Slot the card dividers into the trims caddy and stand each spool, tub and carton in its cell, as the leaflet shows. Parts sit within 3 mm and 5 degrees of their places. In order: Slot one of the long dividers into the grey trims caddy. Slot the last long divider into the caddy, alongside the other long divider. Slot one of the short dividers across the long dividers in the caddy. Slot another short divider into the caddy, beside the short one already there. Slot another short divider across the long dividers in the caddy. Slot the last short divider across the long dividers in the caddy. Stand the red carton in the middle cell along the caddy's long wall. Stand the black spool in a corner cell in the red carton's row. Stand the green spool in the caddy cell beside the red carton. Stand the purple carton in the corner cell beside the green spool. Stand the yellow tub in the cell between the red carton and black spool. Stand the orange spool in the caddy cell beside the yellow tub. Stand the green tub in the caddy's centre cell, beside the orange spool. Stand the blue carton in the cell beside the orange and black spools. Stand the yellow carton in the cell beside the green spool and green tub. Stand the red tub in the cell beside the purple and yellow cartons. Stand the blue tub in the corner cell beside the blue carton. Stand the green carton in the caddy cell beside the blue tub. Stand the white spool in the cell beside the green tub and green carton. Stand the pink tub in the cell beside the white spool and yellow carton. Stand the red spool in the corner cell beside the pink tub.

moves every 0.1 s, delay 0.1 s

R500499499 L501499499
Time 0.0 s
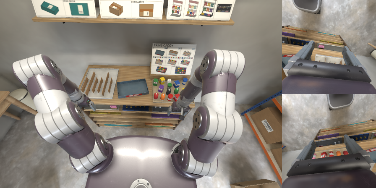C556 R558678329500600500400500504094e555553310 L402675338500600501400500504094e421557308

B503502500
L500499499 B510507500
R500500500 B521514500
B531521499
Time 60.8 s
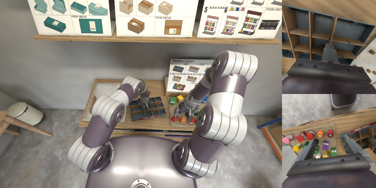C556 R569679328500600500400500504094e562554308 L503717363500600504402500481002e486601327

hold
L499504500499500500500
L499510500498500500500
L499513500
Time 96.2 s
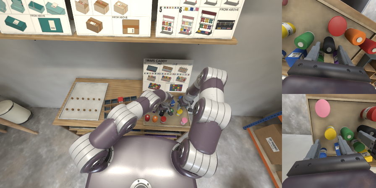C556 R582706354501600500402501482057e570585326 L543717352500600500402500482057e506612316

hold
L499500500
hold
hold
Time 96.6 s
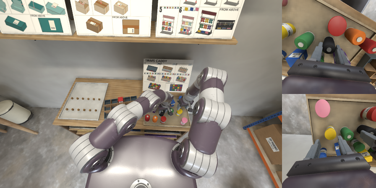C556 R582706354501600500402501482057e570585326 L543717352500600500401500483042e506613316

hold
L499494499
L499487499
L499474499
L499464499
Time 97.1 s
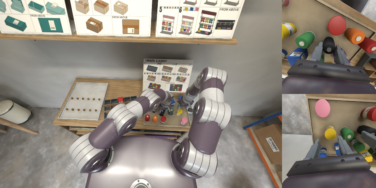C556 R582707354501600500402501482057e570585326 L543714352500600500401500483042e506607316

L498459499
R498499499 L497461499
R494499499 L493470498
R488499499 L486481495
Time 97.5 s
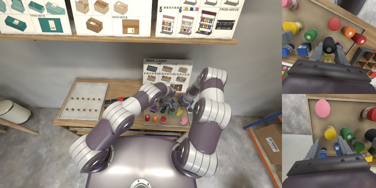C556 R582706354501600500402501482057e570585326 L542698352500600500401500483042e504594315

R478499498 L474491492
R470499498500501500500 L464496489
R465499499 L458498487
R466499498500501500500 L460498487
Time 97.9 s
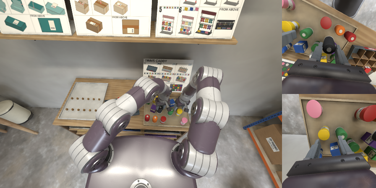C556 R572707353501600500402501482057e562584328 L531695349500600500401500483042e498584315

R474499498 L470499490
R484499499 L481499494
R492499499 L491499497
hold
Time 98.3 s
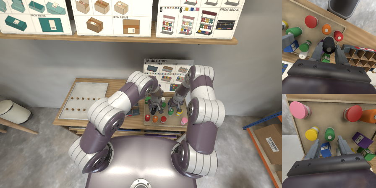C556 R563707353501600500401501483057e558583329 L521695346500600500401500483042e495580315

hold
hold
hold
hold
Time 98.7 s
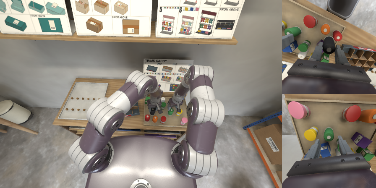C556 R563707353501600500401501483057e557583329 L520695346500600500401500483042e495580315

hold
R500505500
R500512500
R500518499
R500521499
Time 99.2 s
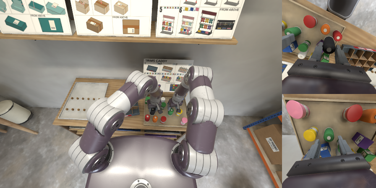C556 R563710353501600500401500483057e558588330 L520695346500600500401500483042e495580315

R499519500
R499514500
R499507499
hold
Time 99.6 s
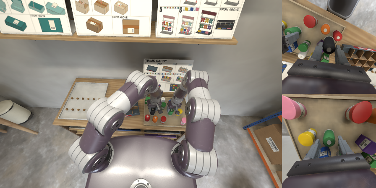C556 R563718353501600500401500483057e558594331 L520695346500600500401500483042e495580315

hold
R499499499500500500473
hold
hold
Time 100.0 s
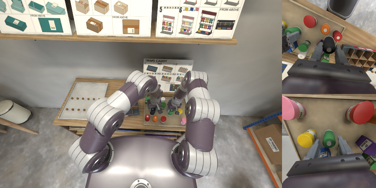C556 R563718354500600500401500483042e558594331 L520695346500600500401500483042e495580315

hold
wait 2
R499493499 L493499501
R499485499 L487499503
R499471499 L476499507
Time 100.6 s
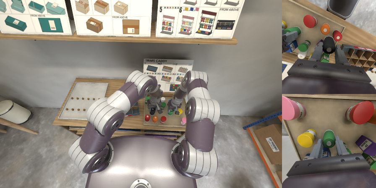C556 R563716353500600500401500483041e558591331 L519695346500600500401500483042e493580315

R499461499 L465499511
R498458499500500500500 L455499515
R496462499 L450499517
R490473502 L448498518
